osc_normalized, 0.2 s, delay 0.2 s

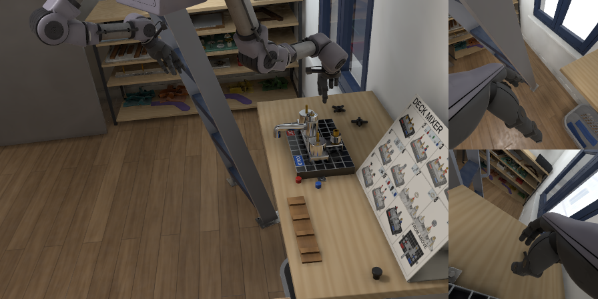R 536 -128 85, 0 0 -100, 69 72 0, 46, tips 15 16 125, 23 78 125, 5 77 125, -11 40 66, -27 38 59. L 157 250 219, 9 -53 -84, -70 -63 33, 96, tips 15 12 123, 26 -105 124, 5 -106 125, -16 -106 122, -40 -102 103. Base. Camera -637 -1063 867, 49 67 -56, 76 -64 -10

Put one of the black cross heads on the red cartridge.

[0.000, 0.000, 0.000, 0.000, 0.000, 0.000, 0.04, 0.000, 0.000, 0.000, 0.000, 0.000, 0.000, 0.000, 0.000, 0.000, 0.000, 0.000, 0.000, 0.000, 0.000, 0.000, 0.000, 0.000, 0.000, 0.000, 0.000, 0.000, -1.00, 0.000, 0.000, 0.000, 0.000, 0.000, 0.000, 0.000, 0.000, 0.000, 0.000, 0.000, 0.000, 0.000, 0.000, 0.000, 0.115, -0.087, 0.018]
